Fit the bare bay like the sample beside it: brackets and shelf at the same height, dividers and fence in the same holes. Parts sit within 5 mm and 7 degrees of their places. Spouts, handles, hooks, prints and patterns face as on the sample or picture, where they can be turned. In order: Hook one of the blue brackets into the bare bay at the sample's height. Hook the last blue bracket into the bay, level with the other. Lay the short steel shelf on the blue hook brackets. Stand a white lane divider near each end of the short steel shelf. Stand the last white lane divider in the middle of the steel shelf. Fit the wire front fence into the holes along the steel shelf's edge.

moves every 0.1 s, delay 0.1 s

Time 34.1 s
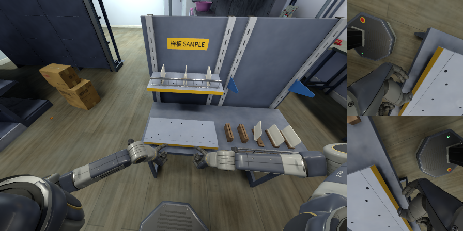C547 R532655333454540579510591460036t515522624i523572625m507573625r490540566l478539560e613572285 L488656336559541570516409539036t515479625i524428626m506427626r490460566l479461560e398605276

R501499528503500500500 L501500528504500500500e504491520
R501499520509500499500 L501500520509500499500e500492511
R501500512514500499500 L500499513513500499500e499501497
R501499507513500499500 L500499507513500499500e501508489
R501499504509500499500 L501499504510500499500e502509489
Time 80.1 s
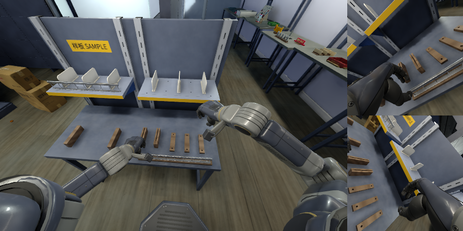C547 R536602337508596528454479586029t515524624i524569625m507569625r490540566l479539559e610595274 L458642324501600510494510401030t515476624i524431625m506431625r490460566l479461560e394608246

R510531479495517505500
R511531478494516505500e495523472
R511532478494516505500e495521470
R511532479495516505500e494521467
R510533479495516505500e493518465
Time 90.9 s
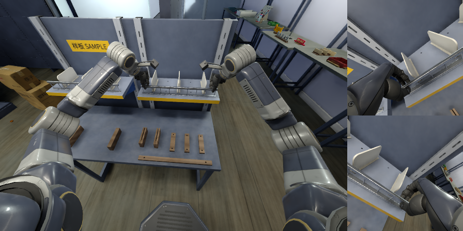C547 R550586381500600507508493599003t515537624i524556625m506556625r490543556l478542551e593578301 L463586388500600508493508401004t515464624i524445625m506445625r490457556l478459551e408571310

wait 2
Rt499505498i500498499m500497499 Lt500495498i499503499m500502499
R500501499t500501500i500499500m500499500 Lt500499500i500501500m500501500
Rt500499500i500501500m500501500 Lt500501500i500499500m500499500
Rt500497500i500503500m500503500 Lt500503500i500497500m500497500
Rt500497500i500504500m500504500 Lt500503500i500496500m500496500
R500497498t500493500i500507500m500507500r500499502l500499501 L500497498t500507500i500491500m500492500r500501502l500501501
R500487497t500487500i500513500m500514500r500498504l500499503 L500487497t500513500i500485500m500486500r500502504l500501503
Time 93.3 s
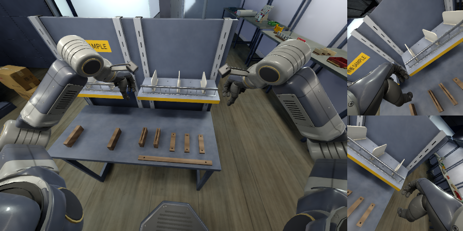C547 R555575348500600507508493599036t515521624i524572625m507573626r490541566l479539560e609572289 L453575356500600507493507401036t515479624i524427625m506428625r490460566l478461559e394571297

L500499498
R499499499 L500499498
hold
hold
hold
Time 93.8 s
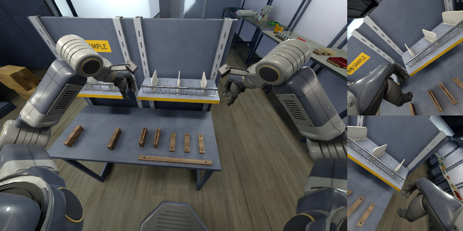C547 R555575348500600507508493599036t515521624i524572625m507573626r490541566l479539560e609572289 L453574356500600507493507401036t515479624i524427625m506428625r490460566l478461559e393571297

hold
hold
hold
hold
hold
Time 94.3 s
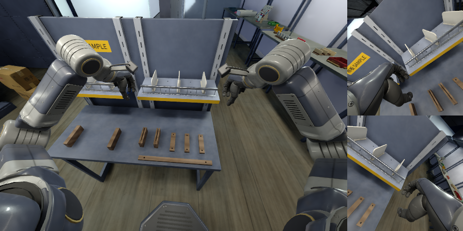C547 R555575348500600507508493599036t515521624i524572625m507573626r490541566l479539560e609572289 L453574356500600507493507401036t515479624i524427625m506428625r490460566l478461559e393571297

hold
hold
hold
hold
hold
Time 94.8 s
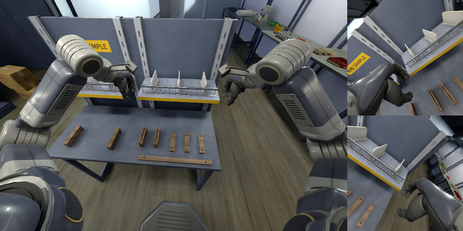C547 R555575348500600507508493599036t515521624i524572625m507573626r490541566l479539560e609572289 L453574356500600507493507401036t515479624i524427625m506428625r490460566l478461559e394571297

done
